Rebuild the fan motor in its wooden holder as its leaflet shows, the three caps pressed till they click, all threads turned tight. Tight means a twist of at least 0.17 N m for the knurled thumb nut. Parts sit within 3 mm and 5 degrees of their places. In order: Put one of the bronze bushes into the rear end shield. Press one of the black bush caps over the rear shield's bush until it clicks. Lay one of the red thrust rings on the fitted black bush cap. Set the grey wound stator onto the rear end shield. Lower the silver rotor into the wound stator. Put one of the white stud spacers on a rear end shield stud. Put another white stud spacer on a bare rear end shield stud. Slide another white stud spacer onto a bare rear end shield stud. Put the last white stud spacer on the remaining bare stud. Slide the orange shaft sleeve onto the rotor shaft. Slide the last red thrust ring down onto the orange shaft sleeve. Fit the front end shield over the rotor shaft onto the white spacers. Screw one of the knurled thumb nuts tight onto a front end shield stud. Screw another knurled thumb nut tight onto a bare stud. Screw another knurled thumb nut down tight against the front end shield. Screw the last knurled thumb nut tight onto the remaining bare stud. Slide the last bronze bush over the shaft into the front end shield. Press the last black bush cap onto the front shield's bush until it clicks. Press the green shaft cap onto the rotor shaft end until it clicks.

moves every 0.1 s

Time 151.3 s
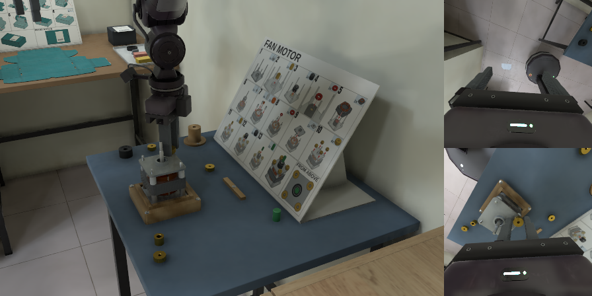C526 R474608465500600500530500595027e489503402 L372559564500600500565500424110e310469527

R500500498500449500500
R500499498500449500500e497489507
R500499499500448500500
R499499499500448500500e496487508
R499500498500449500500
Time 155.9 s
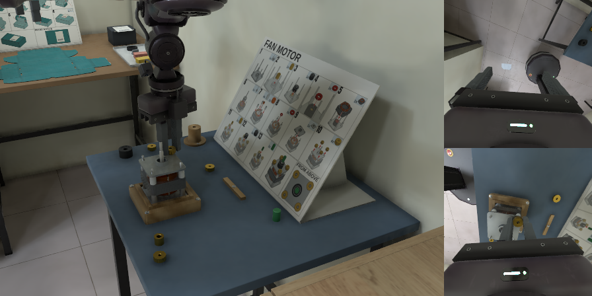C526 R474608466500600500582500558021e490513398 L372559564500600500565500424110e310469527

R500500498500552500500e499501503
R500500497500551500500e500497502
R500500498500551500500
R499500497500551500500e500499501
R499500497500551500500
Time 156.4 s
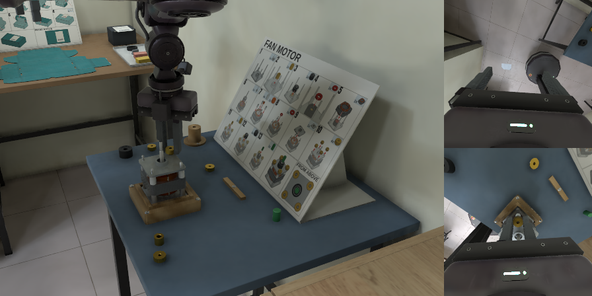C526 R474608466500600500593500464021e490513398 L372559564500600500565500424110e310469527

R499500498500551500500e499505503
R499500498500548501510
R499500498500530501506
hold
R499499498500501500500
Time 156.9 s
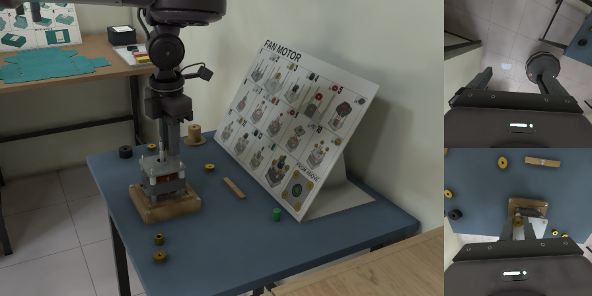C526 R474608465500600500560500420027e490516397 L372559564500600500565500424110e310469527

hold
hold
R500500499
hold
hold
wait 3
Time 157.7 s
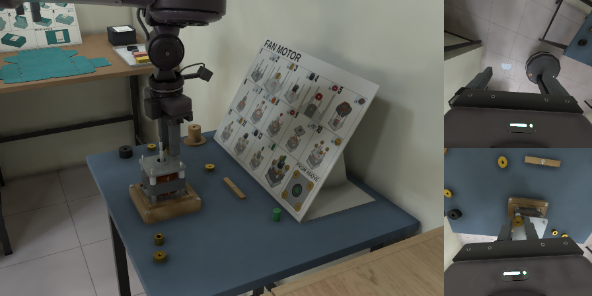C526 R474608465500600500560500420027e490516397 L372559564500600500565500424110e310469527

R500499498500478500500
R500499498500457500500e500490505
R500499499500449500500
R500499499500449500500
R500500499500449500500
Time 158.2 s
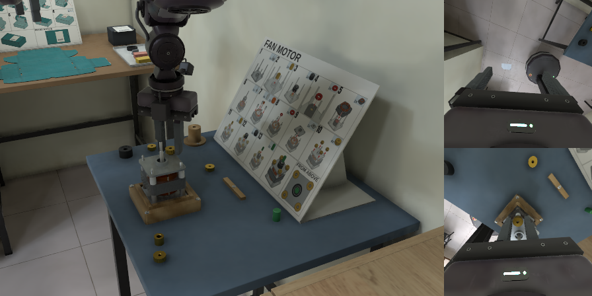C526 R474608465500600500598500479027e490512399 L372559564500600500565500424110e310469527

R499500499500448500500e499489507
R500499498500448500500
R500499499501449500500
R499499499500449500500e499491505
R500499498500449500500
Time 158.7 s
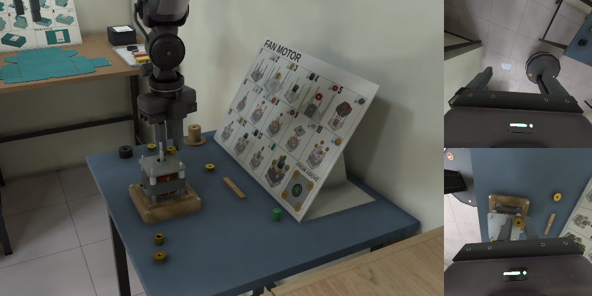C526 R474608465500600500572500570027e489506401 L372559564500600500565500424110e310469527

R500499499500449500500e498489507
R500500499500449500500
R500500499501449500500e497487507
R500500498500449500500
R500499498500448500500
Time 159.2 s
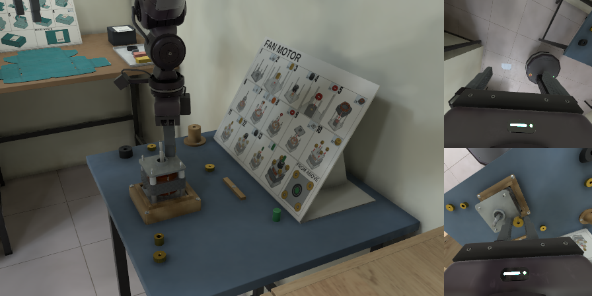C526 R474608465500600500482500598027e488499404 L372559564500600500565500424110e310469527

R499499498500448500500
R500499498501449500500
R500499499501449500500e499497502
R500499499500449500500e500502502
R500500498500449500500e500503502
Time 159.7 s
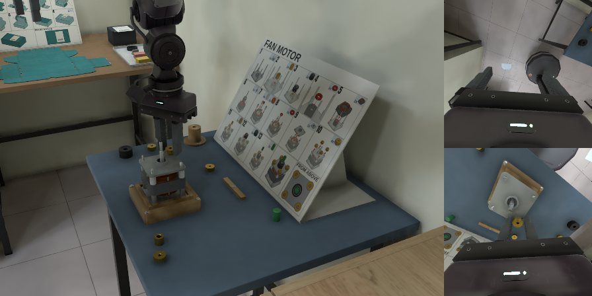C526 R474608465500600500408500539027e487496405 L372559564500600500565500424110e310469527

R500500499500449500500
R500500499500448500500e499500503
R500499499500448500500
R500499498500449500500e500502501
R499499498500449500500
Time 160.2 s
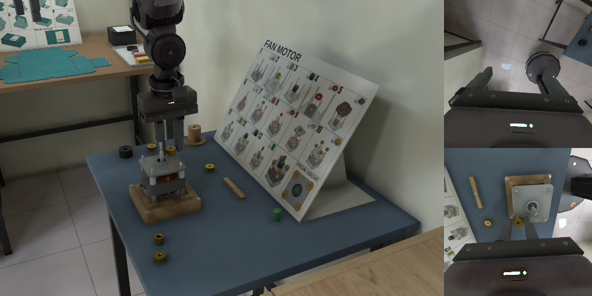C526 R474608465500600500416500445027e487496406 L372559564500600500565500424110e310469527

R500500498500449500500e501504500
R500499499500449500500
R500500498500452500500
R500499499500470500500
hold
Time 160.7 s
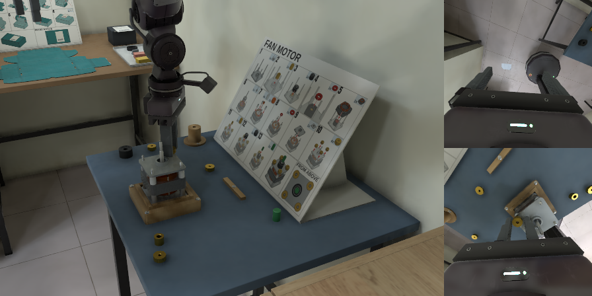C526 R474608465500600500485500401027e486494407 L372559564500600500565500424110e310469527

R500499499500499500500
R500500498500500500473
hold
hold
R500499499
hold
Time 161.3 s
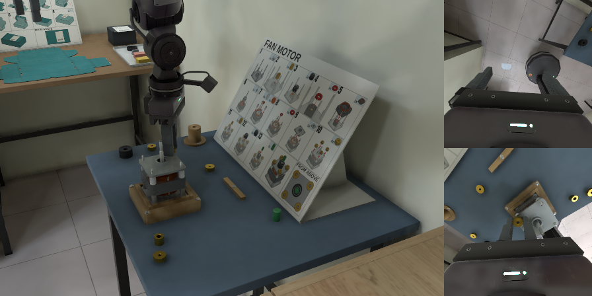C526 R474608465500600500486500401021e486494407 L372559564500600500565500424110e310469527

hold
R499499498500504500500
R499499498500522500500
R499499498501541500500
R499499498501550500500
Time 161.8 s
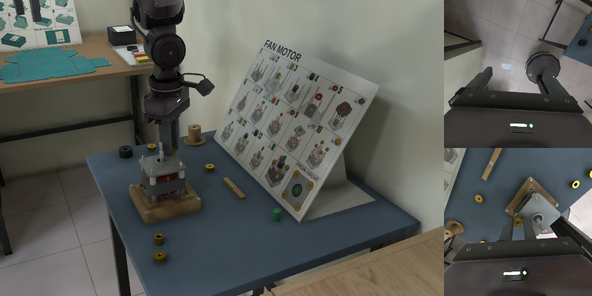C526 R474608465500600500455500411021e487496405 L372559564500600500565500424110e310469527

R499499498500551500500
R499499498500551500500e502512498
R499499498500552500500
R499499498500552500500
R499499498501551500500
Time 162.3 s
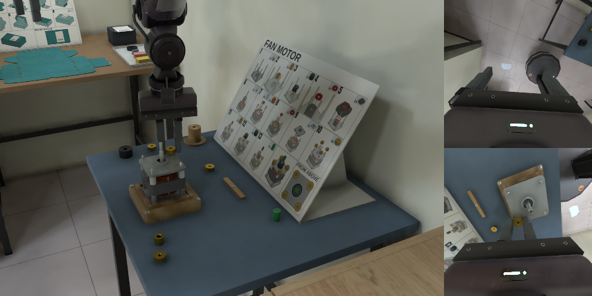C526 R474608466500600500401500488021e489503402 L372559564500600500565500424110e310469527

R499499497501551500500e501510496
R499499497500551500500
R499499498500551500500
R499499498500552500500
R499499498500552501500e501509500
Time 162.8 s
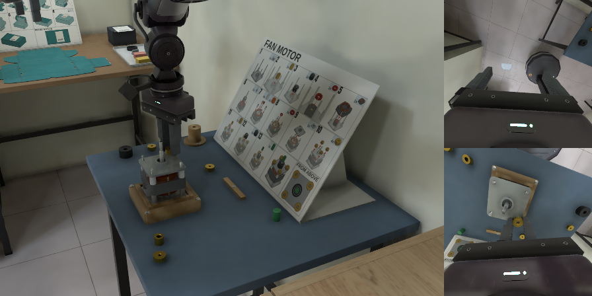C526 R474608466501600500435500576021e489509400 L372559564500600500565500424110e310470527

R499499498500551501500
R499499498500551500500
R499499498500551500500
R499499498500551500500e500506498
R499499498500551500500e500497501
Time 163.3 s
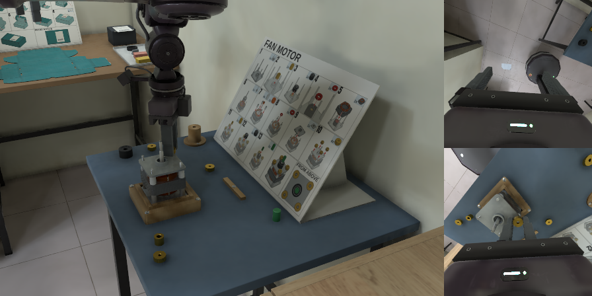C526 R474608465500600500526500596021e490514398 L373559564500600500565500424110e310469527

R499499498500552500500
R499499498500552500500e500498500
R499499498500551500500e500496501
R499499498500551500500
R499499498500551500500e500501500
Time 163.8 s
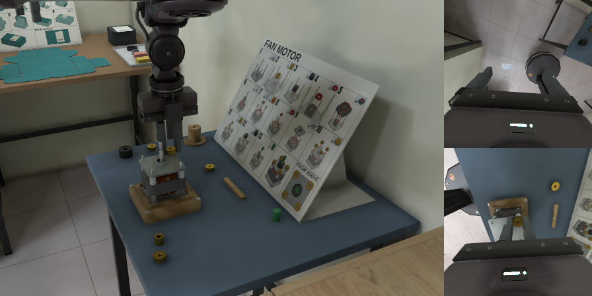C526 R474609465500600500591500541021e490514398 L372560564500600500565500424110e310470527

R500499498500551500500e499498503
R500499498500552500500 Le504497503
R500499498500552500500e500499501
R500499498500551500500e500496503
R500499498500548500510
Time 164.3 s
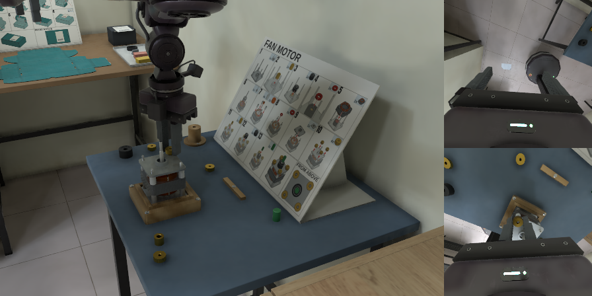C526 R474609465500600500579500439021e490513398 L372559564500600500565500424110e310469527

R500499498500530500506
R500499498500510500500
hold
hold
hold
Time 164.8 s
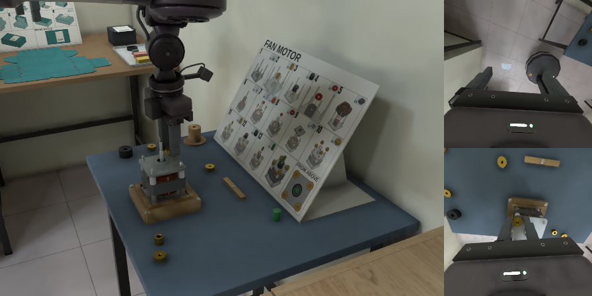C526 R474608465500600500560500420027e490515398 L372559564500600500565500424110e310469527

hold
hold
R499500499500478500500
R499499499500457500500e500491503
R500499498500450500500
R500499498500449500500e499490505
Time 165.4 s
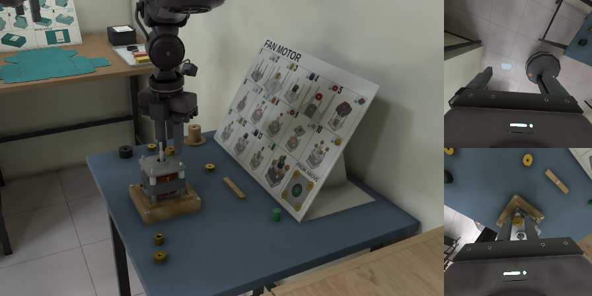C526 R474608465500600500595500469027e490512399 L372559564500600500565500424110e310470527

R499499499500448500500
R500500499500448500500
R500500499501449500500e499490504
R500499498500449500500
R500499499500449500500
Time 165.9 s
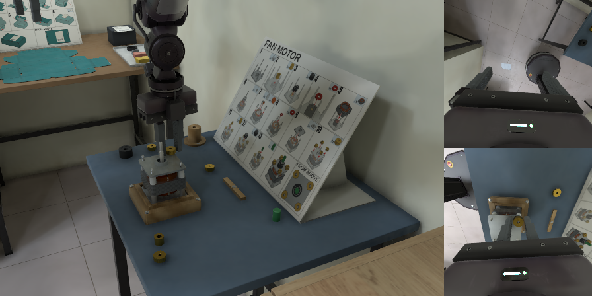C526 R474608465500600500578500562027e489506401 L372559564500600500565500424110e310469527

R500500499500449500500e498488507
R500499498500449500500
R500499499500448500500
R499500499500448500500
R500499498501449500500e496487508
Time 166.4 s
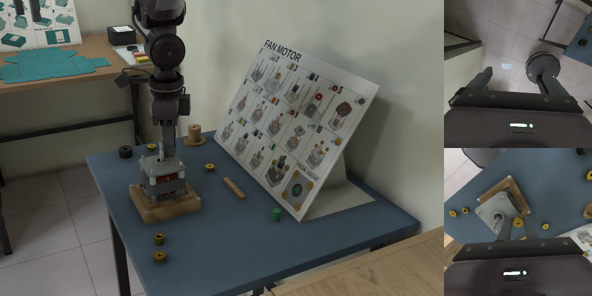C526 R474609465500600500491500600027e488500404 L372559564500600500565500424110e310469527

R500499498501449500500
R500499498500449500500e498494504
R500500499500449500500
R500499499500449500500e500501501
R500499498500449500500
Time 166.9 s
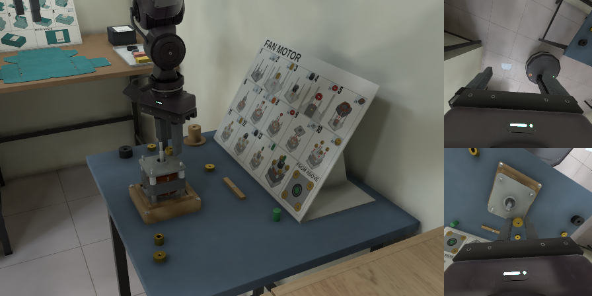C526 R474608465500600500413500548027e487496405 L372559564500600500565500424110e310469527

R500500498500449500500e499499503
R500499499500448500500e500501501
R499499499500448500500
R500500499500449500500e500503502
R500500499500449500500
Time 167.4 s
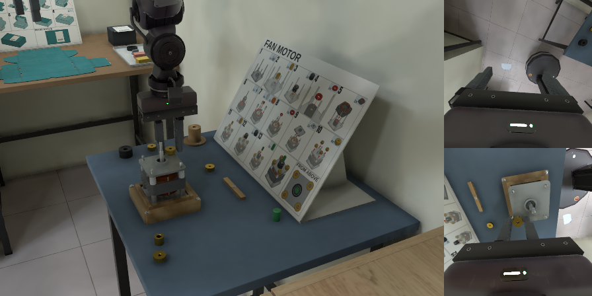C526 R474608465500600500407500463027e487496406 L372559564500600500565500424110e310469527

R500500498500449500500e501502499
R500499498500448500500
R500500498500449500500e500502501
R499499499500452500500
R499499498500471500500
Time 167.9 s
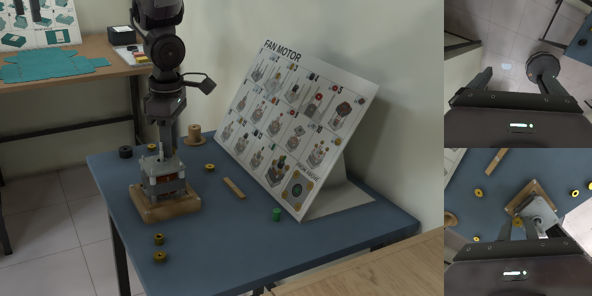C526 R474609465500600500483500401027e487495406 L372559564500600500565500424110e310469527

R500499499500490500500
hold
R500500499500500500473
hold
R500499498
hold
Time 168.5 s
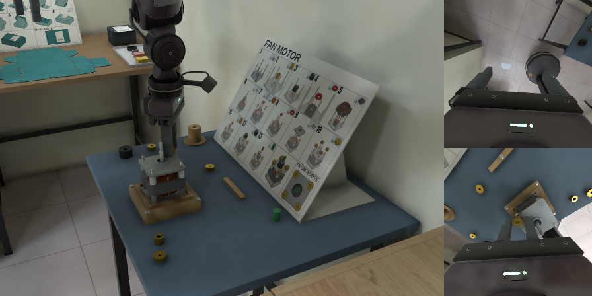C526 R474608465500600500487500401024e486495406 L372559564500600500565500424110e310469527

hold
hold
R500500498500504500500
R500500498500523500500
R500500498500543500500
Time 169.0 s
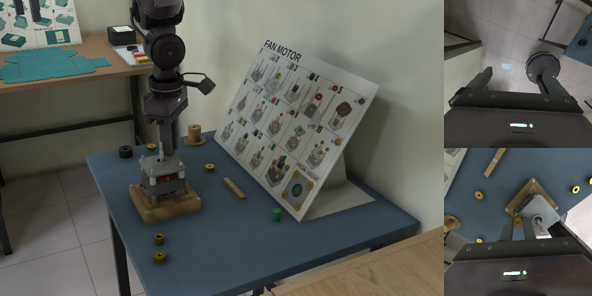C526 R474608465500600500463500407021e487496406 L372559564500600500565500424110e310469527

R500500498500552500500
R500500498501553500500
R500500498501553500500
R500500498500553500500
R500500497500554500500
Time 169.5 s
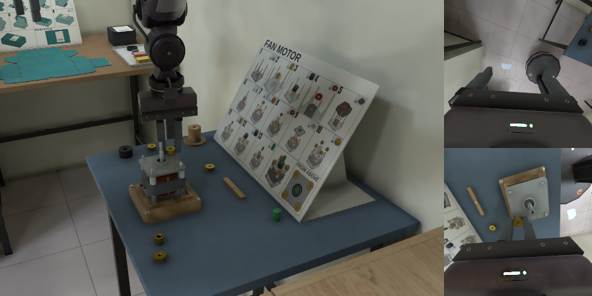C526 R474609466500600500402500483021e489504402 L372559564500600500565500424110e310469527

R499500497500554500500e501509498
R499500497500553500500
R499500497500553500500
R499500497500554500500
R499500497500554500500
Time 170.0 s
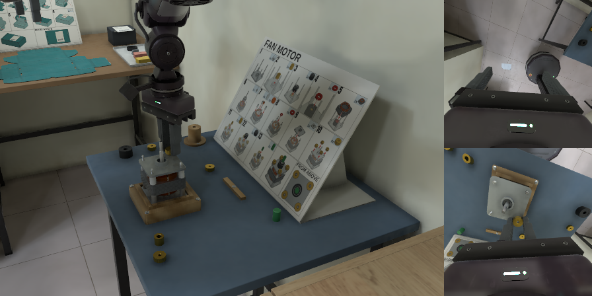C526 R474609466500600500434500575021e490509399 L372559564500600500565500424110e310469527

R499500498500553500500
R499500498500553501500e500508498
R499500498500553501500
R499500498500553500500e500500501
R499500498500553500500
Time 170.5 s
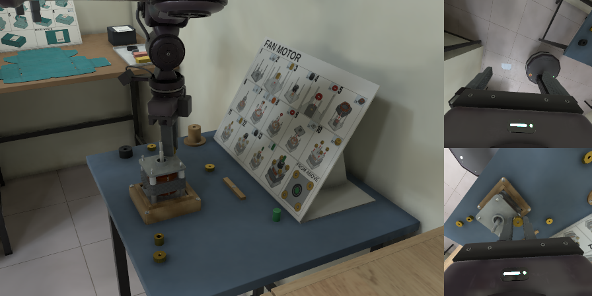C526 R474609465500600500529500596021e490513398 L372560564500600500565500424110e310469527

R499500498500554500500e499502503
R499500498500554500500e499498504
R499500498500553500500
R499500498500553500500e500500502
R499500498500554501500e500497503
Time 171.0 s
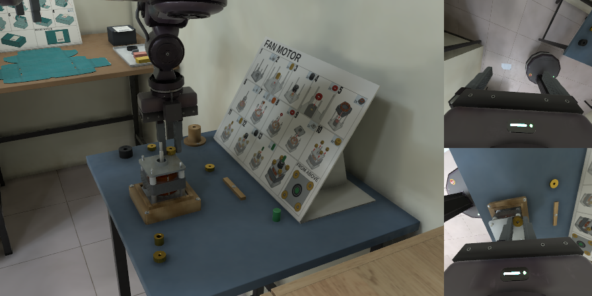C526 R474609465500600500597500525021e490513398 L372560564500600500565500424110e310469527

R499500498500554500500
R499500498500551500500e500502500
R499500499501532500500
hold
R500499500500502500500
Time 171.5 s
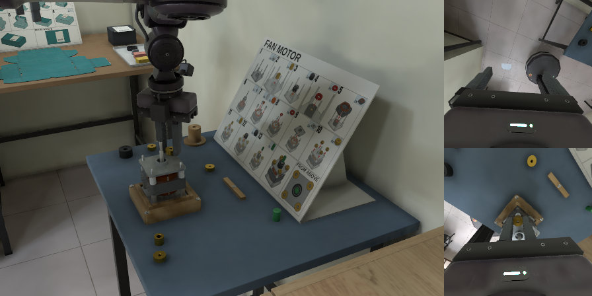C526 R474609465500600500595500468021e490514398 L372559564500600500565500424110e310469527

hold
R500499499500503500500
R500499499501515500500
R500499499501526500500
R500499499500519500500
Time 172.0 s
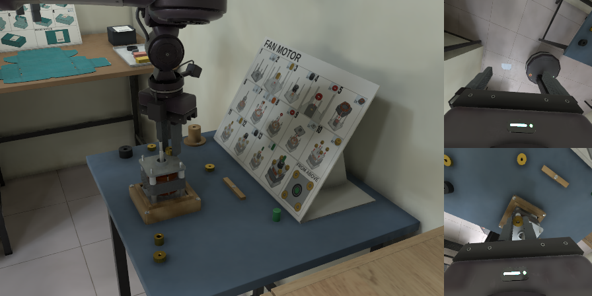C526 R474609465500600500586500449022e490515397 L372559564500600500565500424110e310469527

R500499499500507500500
hold
hold
R500499499500518500500
R500499499500534500510e499505502
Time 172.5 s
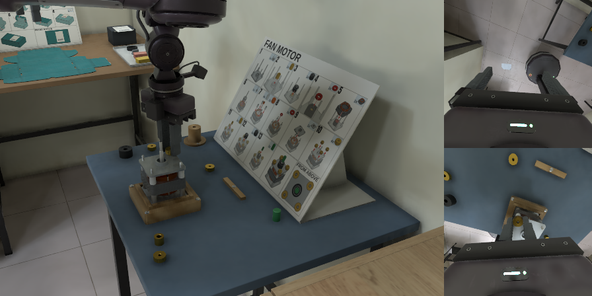C526 R474609465500600500576500435021e490516397 L372559564500600500565500424110e310469527

R500500498500525500506
hold
hold
hold
hold
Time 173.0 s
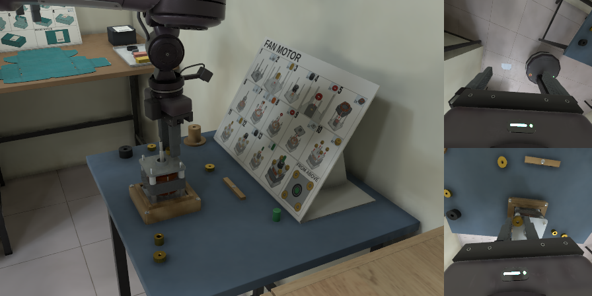C526 R474609465500600500560500420027e489517397 L372559564500600500565500424110e310469527

hold
hold
R500490499e501488501
R500481500500500500513e501480502
R503482503e500484506
R507488508e500487510
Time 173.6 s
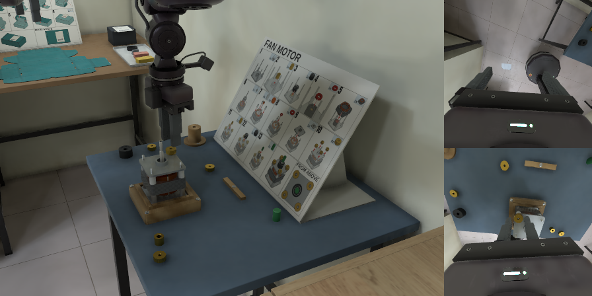C526 R474603466500600500560500420027e490511398 L372559564500600500565500424110e310469527

R511498513500495500500e497489516
R514507516501487500500e496493518
R514513515500471500500
R512513514500457500500
R511514513500450500500
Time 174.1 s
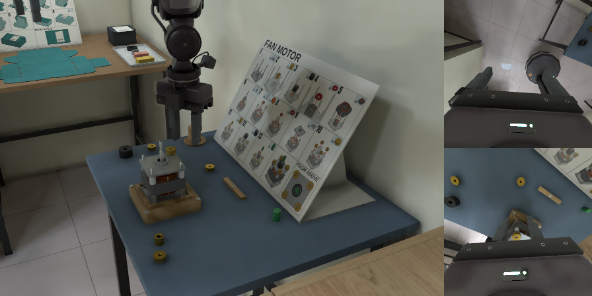C526 R482608476500600500592500460040e488508407 L372559564500600500565500424110e310469527

R511515512501449500500
R511515512501449500500
R512515512500449500500
R511515513500449500500
R511516513501449500500e489498525
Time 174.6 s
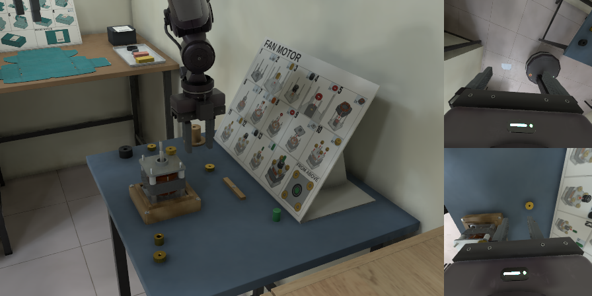C526 R488617483499600499585501553040e484508418 L372559564500600500565500424110e310469527

R511515513501449499500e489507521
R511514512501450499500e491514519
R509513509500457500500e490516516
R507509507500466500500e491514512
R504505503501481500500
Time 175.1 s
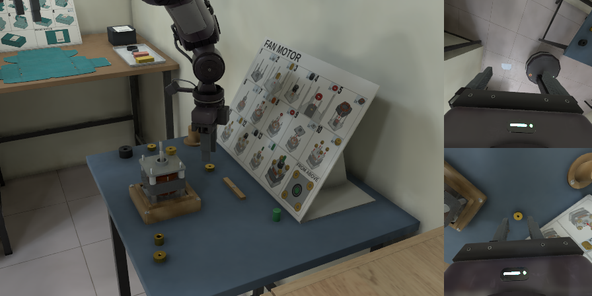C526 R493624489500600500522500597040e479513427 L372559564500600500565500424110e310469527

hold
hold
R499499498
hold
hold
R499506498
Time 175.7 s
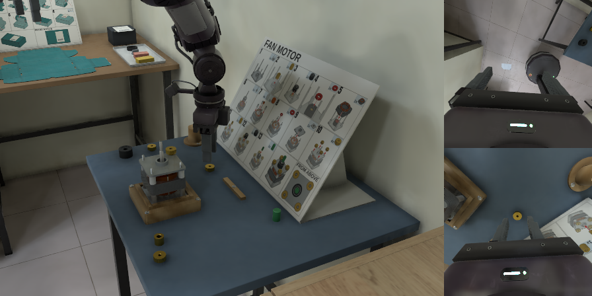C526 R494624489500600500521500598040e479514427 L372559564500600500565500424110e310469527

R499512498
R499515498
R499514498
R499512497e496514504
R500508498e497515503
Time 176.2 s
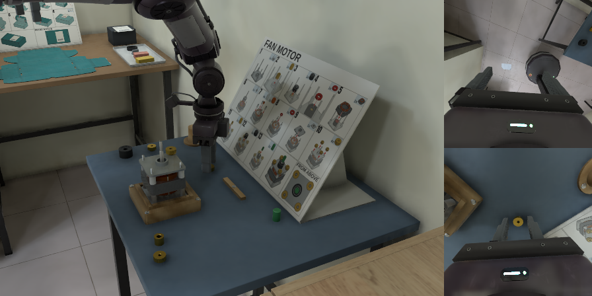C526 R493631489500600500521500598040e477519428 L372559564500600500565500424110e310469527

hold
hold
hold
R499499499500500500460
hold
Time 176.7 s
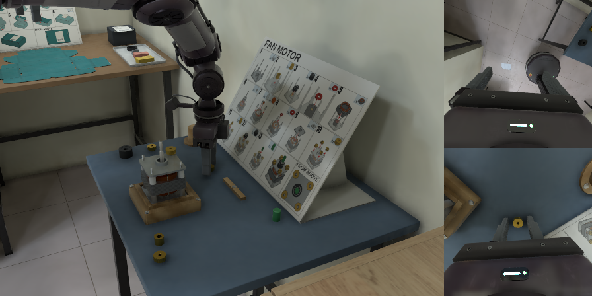C526 R493632489500600500521500598040e477521428 L372559564500600500565500424110e310469527

hold
hold
hold
hold
hold
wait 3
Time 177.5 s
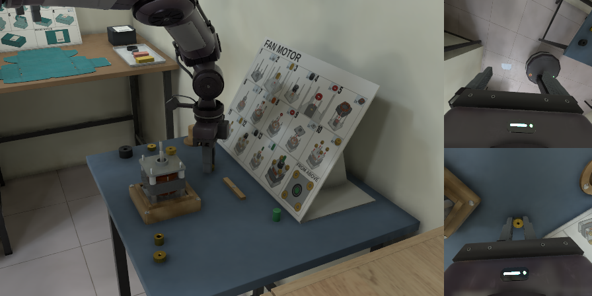C526 R493632489500600500521500598021e477521428 L372559564500600500565500424110e310469527

R500493496500496500500
R500486493500489499500
R500480484500474500500
R499476474500460500500e516477479
R499474467500452500500e517475471
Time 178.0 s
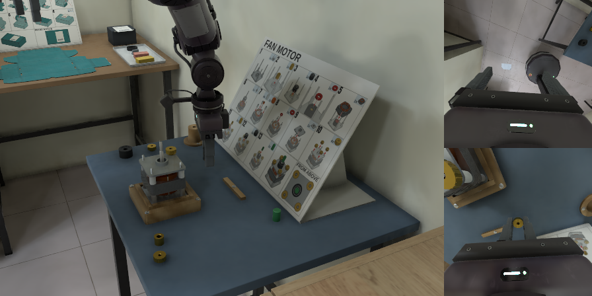C526 R493623481501600500474500597021e482513421 L372559564500600500565500424110e310469527

R499475464500448500500e514475469
R498475464500446501500e512478467
R495474465499445501500e509480468
R490473467499445500500e507483467
R486474468499446500500e505484467
